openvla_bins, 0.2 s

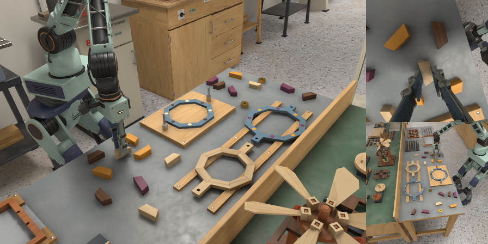R -201 78 1003, 5 83 56, -63 -41 66, 23. Base. Camera 662, -5 -82 -56

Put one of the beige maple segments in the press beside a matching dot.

137 98 123 127 105 112 22 128 128 128
